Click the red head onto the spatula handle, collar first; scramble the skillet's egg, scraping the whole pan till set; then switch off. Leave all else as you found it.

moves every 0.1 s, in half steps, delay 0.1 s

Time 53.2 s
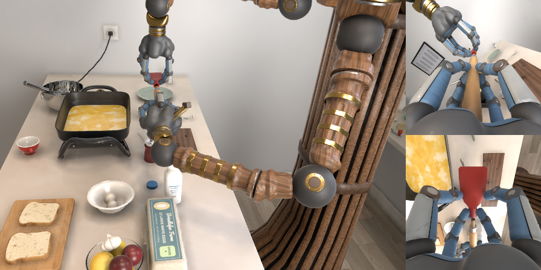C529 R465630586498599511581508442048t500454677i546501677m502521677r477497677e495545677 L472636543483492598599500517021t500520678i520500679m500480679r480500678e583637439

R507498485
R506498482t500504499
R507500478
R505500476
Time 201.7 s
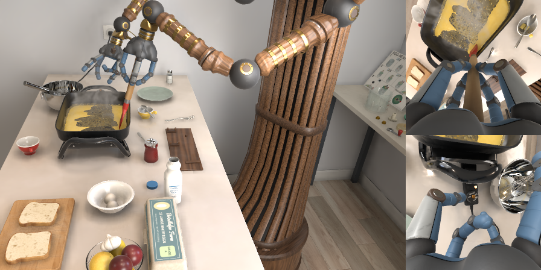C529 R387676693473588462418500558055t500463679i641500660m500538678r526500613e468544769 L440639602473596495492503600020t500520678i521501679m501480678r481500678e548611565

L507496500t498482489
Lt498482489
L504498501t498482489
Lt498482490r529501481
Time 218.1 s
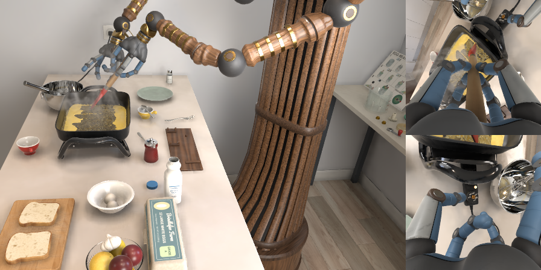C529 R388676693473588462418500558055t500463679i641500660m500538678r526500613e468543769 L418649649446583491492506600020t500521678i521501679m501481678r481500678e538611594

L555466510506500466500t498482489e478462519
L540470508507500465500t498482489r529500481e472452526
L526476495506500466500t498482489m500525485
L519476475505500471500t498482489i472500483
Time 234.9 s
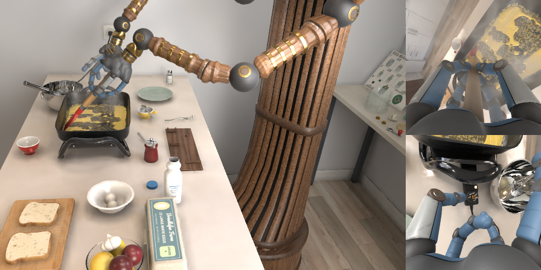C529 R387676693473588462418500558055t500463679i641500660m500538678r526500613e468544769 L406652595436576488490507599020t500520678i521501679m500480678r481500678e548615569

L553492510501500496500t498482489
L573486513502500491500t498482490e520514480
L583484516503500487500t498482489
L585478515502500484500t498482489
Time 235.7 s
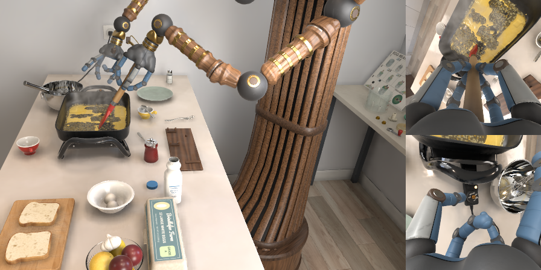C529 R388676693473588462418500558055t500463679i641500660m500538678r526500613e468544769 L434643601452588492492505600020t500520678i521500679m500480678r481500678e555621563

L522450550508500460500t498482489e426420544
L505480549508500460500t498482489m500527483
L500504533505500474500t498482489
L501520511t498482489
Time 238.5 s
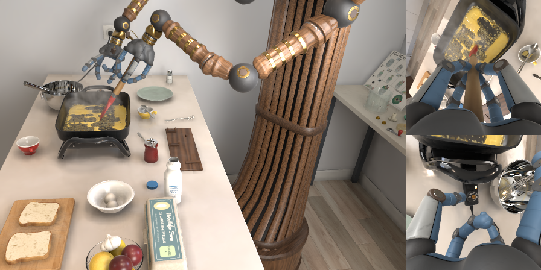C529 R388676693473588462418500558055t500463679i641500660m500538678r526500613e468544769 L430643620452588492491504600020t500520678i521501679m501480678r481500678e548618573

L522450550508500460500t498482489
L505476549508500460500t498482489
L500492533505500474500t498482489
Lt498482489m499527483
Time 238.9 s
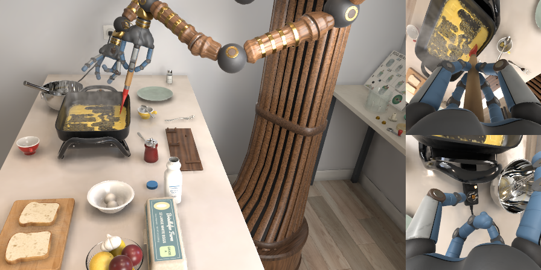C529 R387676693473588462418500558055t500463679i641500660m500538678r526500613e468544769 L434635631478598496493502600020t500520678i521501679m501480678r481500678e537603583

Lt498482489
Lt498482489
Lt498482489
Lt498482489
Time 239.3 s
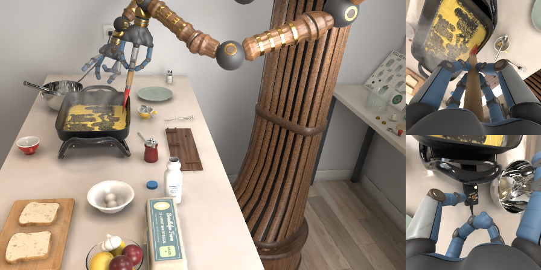C529 R388676693473588462418500558055t500463679i641500660m500538678r526500613e468543769 L434635631480598497493502600020t500520678i521501679m500480678r481500678e535601585

L502498504t498482489
L502496504t498482489
L503496502t498482489
Lt498482489
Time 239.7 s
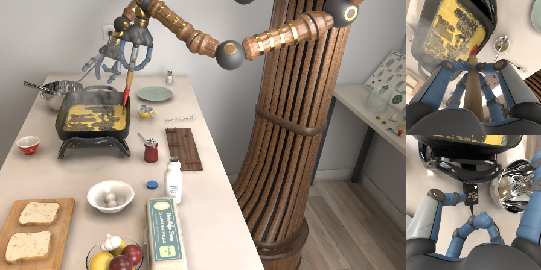C529 R387676693473588462418500558055t500463679i641500660m500538678r526500613e468544769 L434635632480598497493502600020t500520678i521501679m500480678r481500678e535601586

Lt498482490i470499481
Lt498482490
L504502501498500499500t498482490
L503516500t498482489
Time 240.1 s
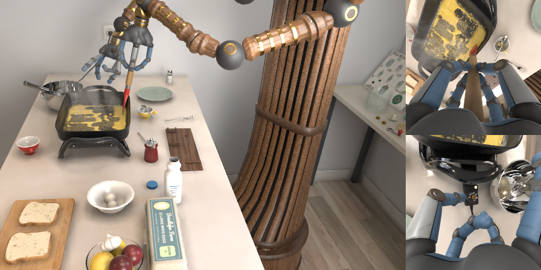C529 R387676693473588462418500558055t500463679i641500660m500538678r526500613e468543769 L434635631480598497493502600020t500520678i521500679m500480678r481500678e535601586

L506524499498500503500t498482489
L508518499497498513500t498482489
L507512498496498522500t498482490
L495520496494500531500t498482490
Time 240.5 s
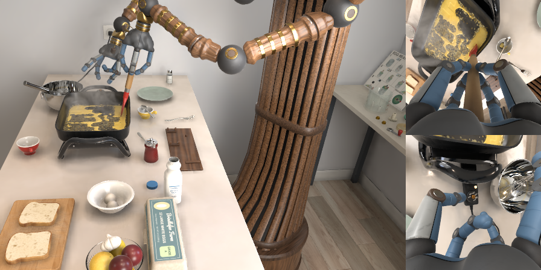C529 R387676693473588462418500558055t500463679i641500660m500538678r526500613e468544769 L434640631474596495491503600020t500520678i521500679m500480678r481500678e537605585

L479530494494502534500t498482490e527540481
L464534495493502532500t498482489e521530489
L449530491494500531500t498482489r527501483e513520500
L440514489496500525500t498482489e500502507
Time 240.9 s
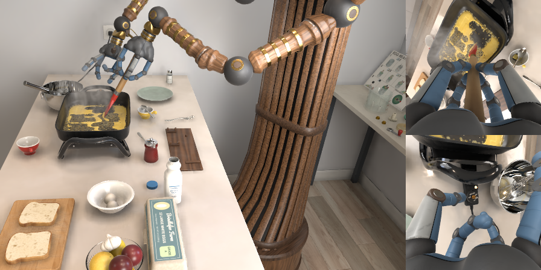C529 R388676693473588462418500558055t500463679i641500660m500538678r526500613e468544769 L427646630452587490491506599020t500520678i521500679m500480678r481500678e543614580

L430494492497500520500t498482490i470500481
L418482508497500518500t498482490m500527483r527500483
L415482523498500516500t498482490
L423500532499500512500t498482489r528500482
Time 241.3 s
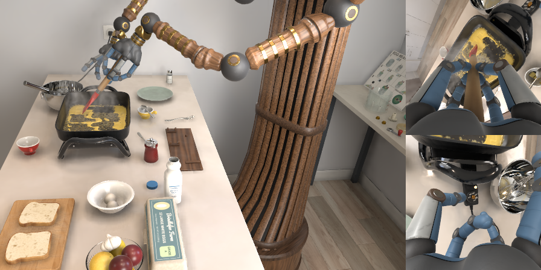C529 R387676693473588462418500558055t500463679i641500660m500538678r526500613e468544769 L409646630440579488490507599020t500520678i521501679m500480678r481500678e541611584

L442522529498500509500t498482489
L474534518t498482489e488486536
L504532505t498482490
L523512500502502501500t498482490r527500483
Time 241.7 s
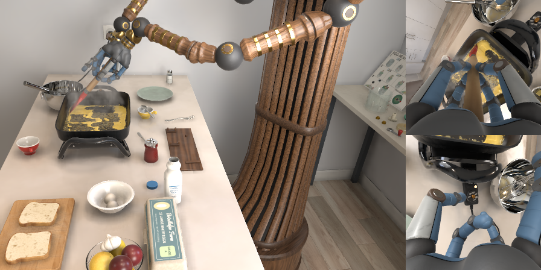C529 R387676693473588462418500558055t500463679i641500660m500538678r526500613e468543769 L398651635437577487489508599020t500520678i521501679m500480678r481500678e535605595

L542496504502502497500t498482489
L563488510502500494500t498482489
L578484517502500491500t498482489r528500482
L585482517501500486500t498482489e511512483
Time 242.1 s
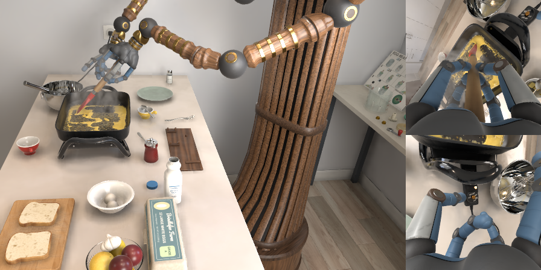C529 R387676693473588462418500558055t500463679i641500660m500538678r526500613e468543768 L408651636439578489490507599020t500520678i521501679m500480678r481500678e539611590

L581474517503500480500t498482489
L570458514504498475500t498482489
L558444519505498471500t498482490
L546430535506500466500t498482490
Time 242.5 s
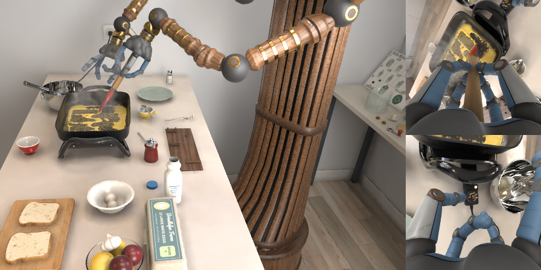C529 R388676693473588462418500558055t500463679i641500660m500538678r526500613e468544769 L425644640451587490491506599020t500520678i521501679m500480678r481500678e541613586

L533438548507500465500t498482490
L518468552505500471500t498482489
L509500545503500480500t498482489e474456551
L506520522t498482489e489484527
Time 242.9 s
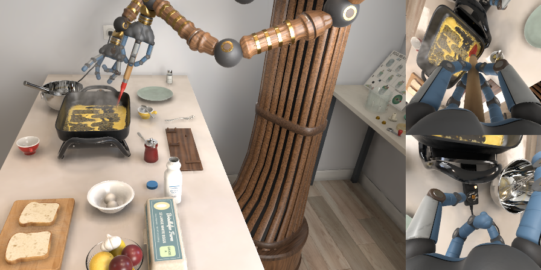C529 R387676693473588462418500558055t500463679i641500660m500538678r526500613e468544769 L431636650471596494492504600020t500520678i521501679m500480678r481500678e534602595

L503522502500500500500t498482490e500502510
L501514496500500507500t498482490e506510499
L495508496498500516500t498482490
L488518499496500525500t498482489
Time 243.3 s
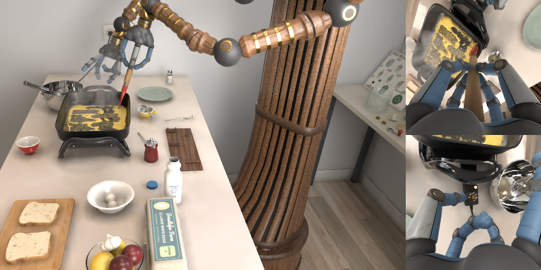C529 R387676693473588462418500558055t500463679i641500660m500538678r526500613e468543768 L430641651470595494492504600020t500520678i521501679m500480678r481500678e534602597

L478526496495500529500t498482489
L468530493495500529500t498482489
L456526491495500526500t498482490
L449510488496500522500t498482489
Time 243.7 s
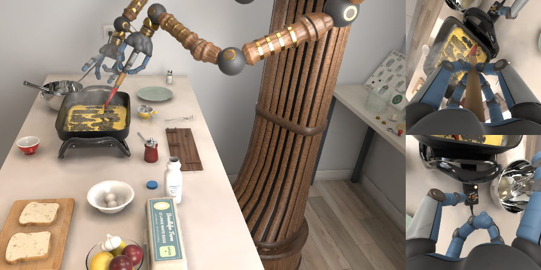C529 R388676693473588462418500558055t500463679i641500660m500538678r526500613e468543769 L423646650451587491491506599020t500520678i521501679m500480678r481500678e538610594

L441492488497500518500t498482489e486476512
L435478486498500516500t498482490
L435480486497500513500t498482490
L441500488499502512500t498482490
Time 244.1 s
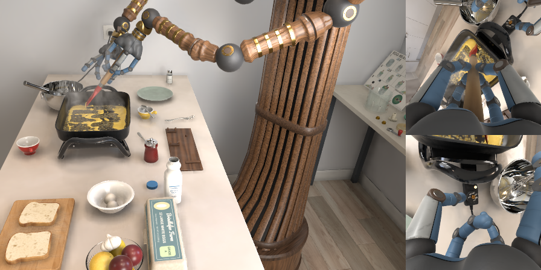C529 R387676693473588462418500558055t500463679i641500660m500538678r526500613e468543768 L408645647441580488490507599020t500520678i521501679m500480678r481500678e536607596

L457514490498502509500t498482489
L482508497t498482489
L500498500500500503500t498482489
L506496499t498482490
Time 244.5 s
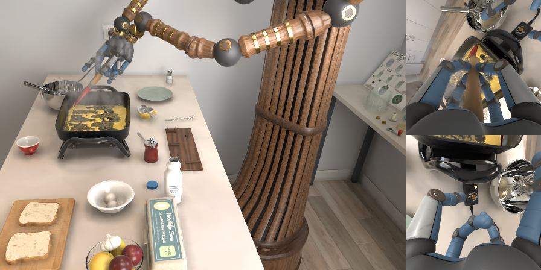C529 R387676693473588462418500558055t500463679i641500660m500538678r526500613e468543769 L399647645438577488490508599020t500520678i521501679m500480678r481500678e534603601

Lt498482490
Lt498482489
Lt498482489
L506496499t498482489
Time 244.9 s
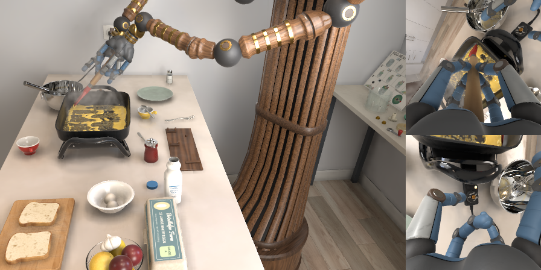C529 R387676693473588462418500558055t500463679i641500660m500538678r526500613e468543768 L400647645438577488490507599020t500520678i521501679m500480678r481500678e534603600

Lt498482489
Lt498482490
Lt498482490
Lt498482489
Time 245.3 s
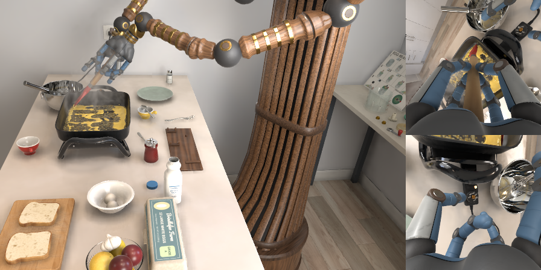C529 R387676693473588462418500558055t500463679i641500660m500538678r526500613e468543769 L400647645438577488490507599020t500520678i521501679m500480678r481500678e534604600

Lt498482489
Lt498482489
Lt498482489
Lt498482489
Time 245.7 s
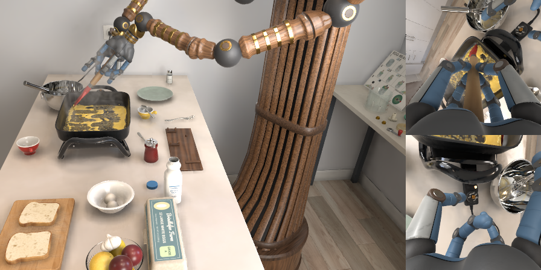C529 R387676693473588462418500558055t500463679i641500660m500538678r526500613e468543769 L400647645438577488490507599020t500520678i521501679m500480678r481500678e534604600

L503508500t498482489
L503528500500500503500t498482490
L512528501502500501500t498482490r527501483
L523510503t498482489
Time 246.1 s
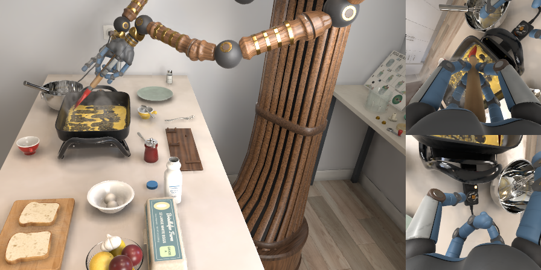C529 R388676693473588462418500558055t500463679i641500660m500538678r526500613e468543769 L400651645437577488490507599020t500520678i521501679m500481678r481500678e534605601

L538496506501500496500t498481489i470499481e504506488
L560488511500500493500t498481489e507510480
L571482512503500490500t498482489
L576480513503500487500t498482489
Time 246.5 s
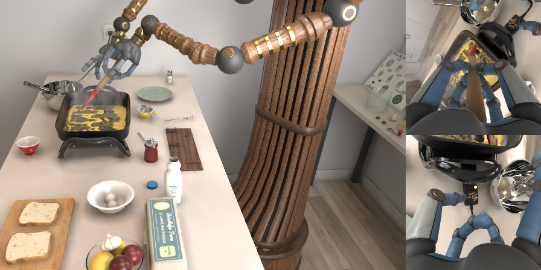C529 R387676693473588462418500558055t500463679i641500660m500538678r526500613e468543769 L409650647440579489490507599020t500520678i520501679m500481678r481500678e537609596

L570470514503500482500t498482489
L559456512504500478500t498482489
L551442499505500474500t498482489e476458502
L550432481506500469500t498482489
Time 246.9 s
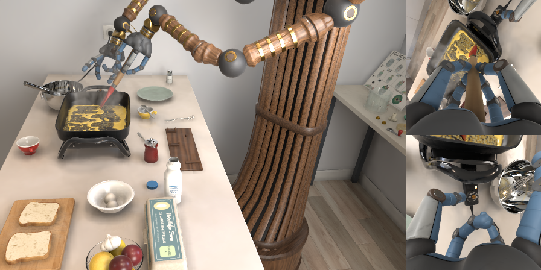C529 R388676693473588462418500558055t500463679i641500660m500538678r526500613e468543769 L424644649451587491491505599020t500520678i521501679m500481678r481500678e538611593

L542444462505500464500t498482489r527500483
L529470456507500458500t498482489
L517496468507500465500t498482489
L510516487t498482489
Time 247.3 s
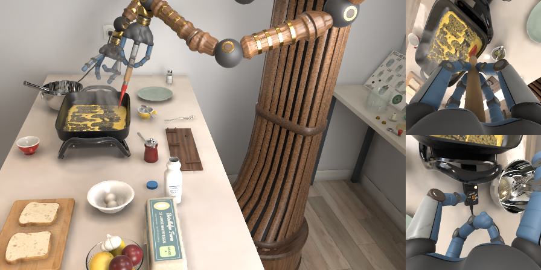C529 R388676693473588462418500558055t500463679i641500660m500538678r526500613e468543769 L431636642476597496492502600020t500520678i521501679m500481678r481500678e534601592

L508522499498500503500t498482489
L510514503495500516500t498482489
L503512500496498525500t498482489
L491522495496498532500t498482489i470500481
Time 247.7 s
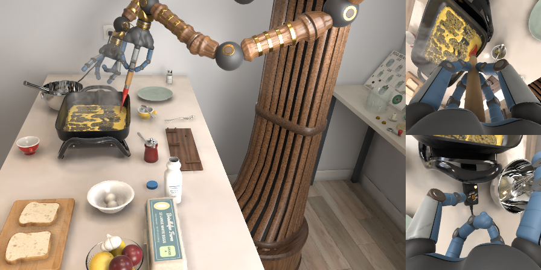C529 R387676693473588462418500558055t500463679i641500660m500538678r526500613e468543769 L432640641472596495492503600020t500520678i521501679m500481678r481500678e535604591

L475530493493500535500t498482489e525538481
L459534491493502532500t498481489e519528489
L446524489494500528500t498482489e507512500
L437508490496500525500t498482489e494494508
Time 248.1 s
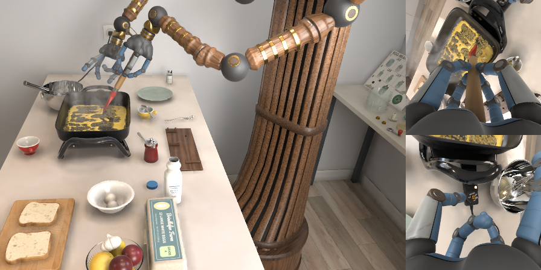C529 R388676693473588462418500558055t500463679i641500660m500538678r526500613e468543769 L424647639450586491491506599020t500520678i520501679m500481678r481500678e541613587

L431490475497500520500t498482489
L425478453498500516500t498481489
L432486440497500513500t498481489
L443506439499502512500t498481489
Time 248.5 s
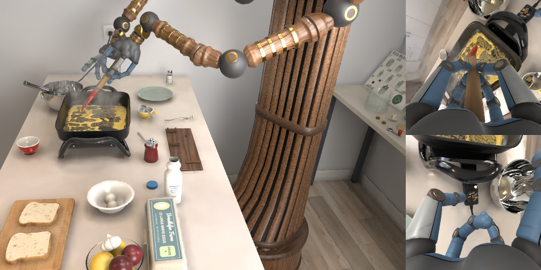C529 R387676693473588462418500558055t500463679i641500660m500538678r526500613e468543769 L407645632440579488490507599020t500520678i521501679m500481678r481500678e539610588

L464528455498502509500t498481489e496492499
L487536480t498481489
L510526497500500503500t498481489
L526508505501500498500t498481489
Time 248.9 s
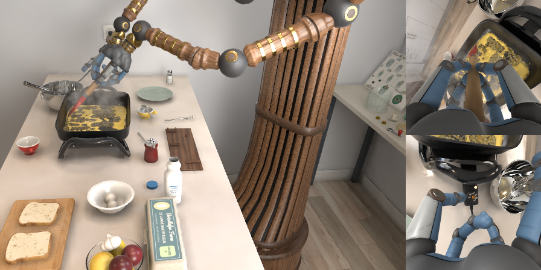C529 R387676693473588462418500558055t500463679i641500660m500538678r526500613e468543769 L400652625437576488490508599020t500520678i521501679m500481678r481500678e538609587

L547492508501500496500t498481489
L569486512502500494500t498481489
L581484512503498490500t498481489e517520481
L585480515502500484500t498481489e509508485
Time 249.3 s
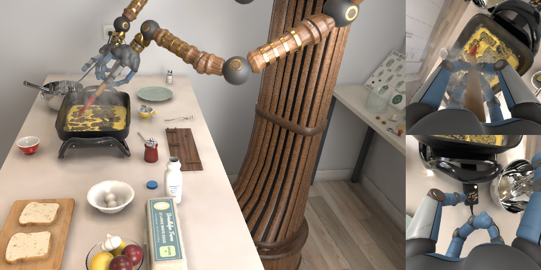C529 R387676693473588462418500558055t500463679i641500660m500538678r526500613e468543769 L412651627439578489491506599020t500520678i521501679m500481678r481500678e543615583

L579468515503500480500t498481489e498494493
L567454514504500475500t498481489e484476501
L557438498506500469500t498481489e473456502
L554430479507498465500t498481489e466442499
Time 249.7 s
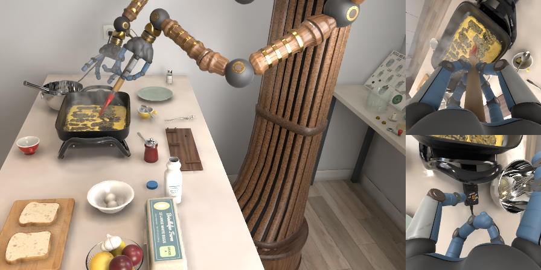C529 R387676693473588462418500558055t500463679i641500660m500538678r526500613e468544769 L428643630452587492492505600020t500520678i521501679m500481678r481500678e545616579

L542444464506498462500t498481489
L526474457506500459500t498481489
L513492467506500469500t498481489
L505496486503500487500t498481489m500526484
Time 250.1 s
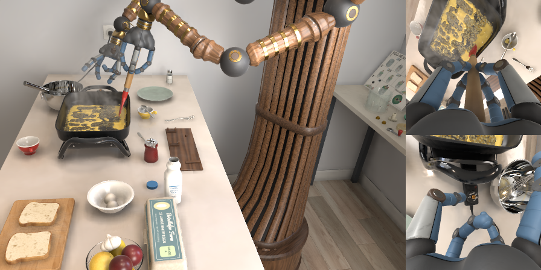C529 R387676693473588462418500558055t500463679i641500660m500538678r526500613e468544769 L436635622477597496492502600020t500520678i521501679m500481678r481500678e539605579

Lt498481489
Lt498481489
Lt498481489
L504496498t498481489
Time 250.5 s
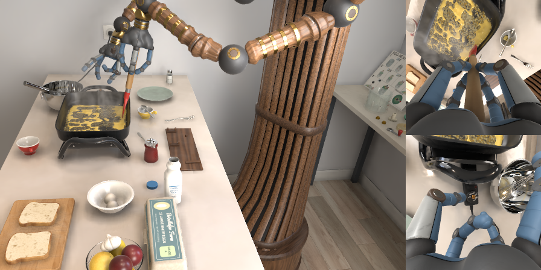C529 R387676693473588462418500558055t500463679i641500660m500538678r526500613e468543769 L436635622480598496492502600020t500520678i521501679m500481678r481500678e538603579

Lt498481489
Lt498481489
L504502501501500498500t498481489
L504516501t498481489
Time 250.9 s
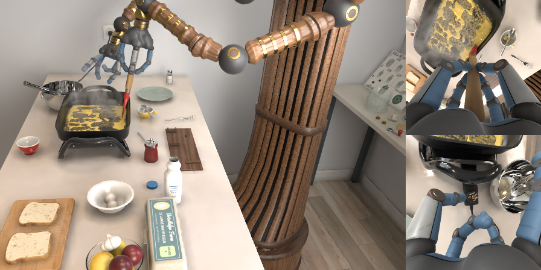C529 R387676693473588462418500558055t500463679i641500660m500538678r526500613e468543769 L436635621480598496492502600020t500520678i521501679m500481678r481500678e538603579

L506522499500500503500t498481489
L510514500499500512500t498481489
L508510499496500522500t498481489
L495522496494500531500t498481489
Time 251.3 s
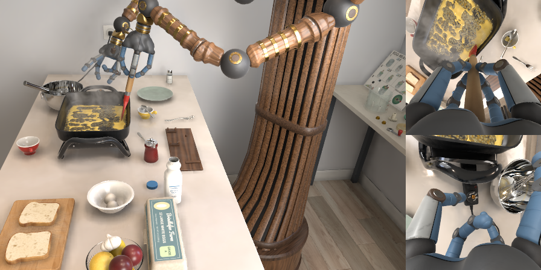C529 R387676693473588462418500558055t500463679i641500660m500538678r526500613e468543769 L436639621475597496492502600020t500520678i521501679m500481678r481500678e540607578

L476532495493502535500t498481489
L456538491494502538500t498481489e529538489
L437540490493500535500t498481489e518526499
L419534483495500529500t498481489e497506513
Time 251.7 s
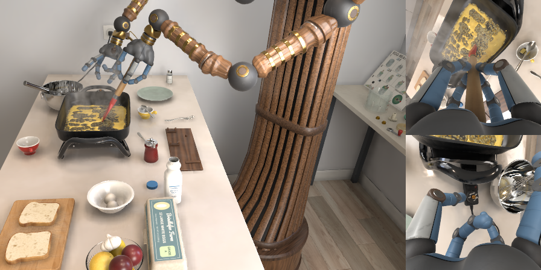C529 R388676693473588462418500558055t500463679i641500660m500538678r526500613e468544769 L428646620451587492492505600020t500520678i520501679m500481678r481500678e547617574

L411526482496500522500t498481489e480484523
L413516481498500516500t498481488e471472528
L429510478499500512500t498481489e472470524
L455506463498500509500t498481488r528500482
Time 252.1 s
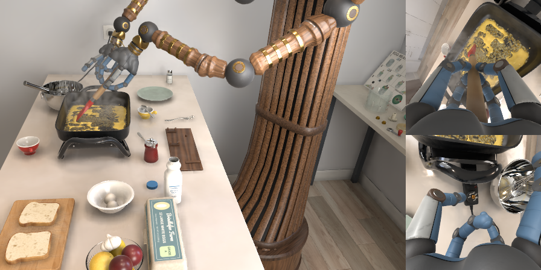C529 R387676693473588462418500558055t500463679i641500660m500538678r526500613e468544769 L408652616439579489491506599020t500520678i520501679m500481678r481500678e545615578

L487500455t498481489
L518496453t498481489
L544492466502500497500t498482489
L566488490500500493500t498482488
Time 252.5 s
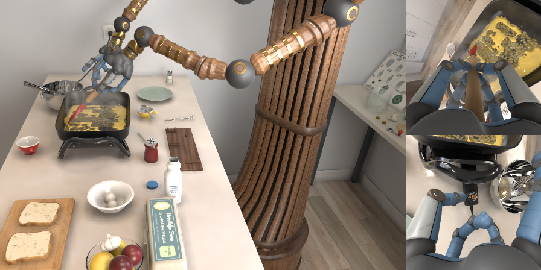C529 R387676693473588462418500558055t500463679i641500660m500538678r526500613e468543769 L406652607437577489491506599020t500520678i520501679m500480678r481500678e545615576

L581484512501500488500t498481488e521516479
L593478521502500484500t498481489e517510481
L594472519504500478500t498482489e506500489
L582466518506500469500t498482489e484478498
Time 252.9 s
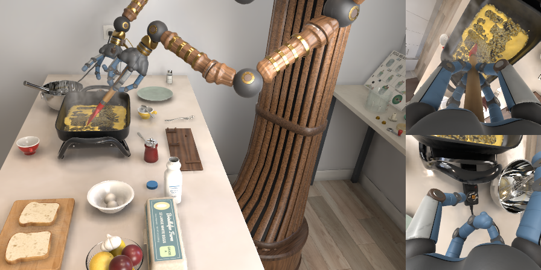C529 R387676693473588462418500558055t500463679i641500660m500538678r526500613e468544769 L424649609444582491492506599020t500520678i520501679m500480678r481500678e552621569

L566464513506500462500t498482489
L545464510506498459500t498481489
L528468499508498460500t498482489
L514474478507500468500t498482489
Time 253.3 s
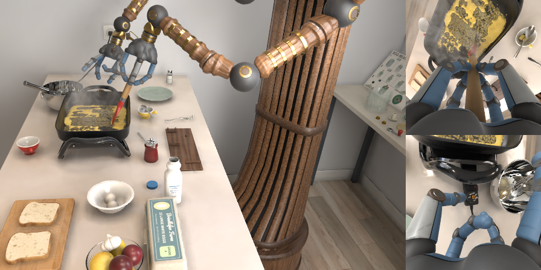C529 R387676693473588462418500558055t500463679i641500660m500538678r526500613e468544769 L437642611467594495492503600020t500520678i520501679m500480678r481500678e548615569

L509482462503500480500t498482489
L516488457500500500500t498482489
L520494465499500512500t498482489
L515496481498500509500t498482489
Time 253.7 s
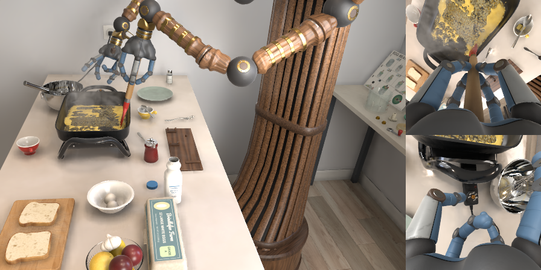C529 R387676693473588462418500558055t500463679i641500660m500538678r526500613e468543769 L440640603475597497492502600020t500520678i520501679m500480678r481500678e546610568

Lt498482489
Lt498482489m500527483
Lt498482489
Lt498482489
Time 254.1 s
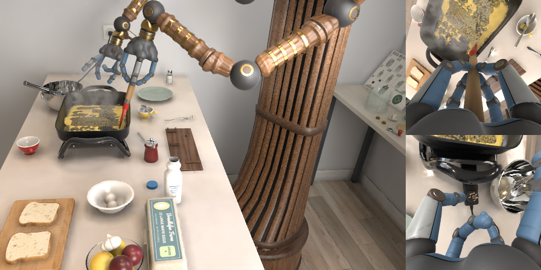C529 R387676693473588462418500558055t500463679i641500660m500538678r526500613e468544769 L440639602473596496492502600020t500520678i520501679m500480678r481500678e548612566

L504496498t498482489
L505496496t498482489
Lt498482489
Lt498482489
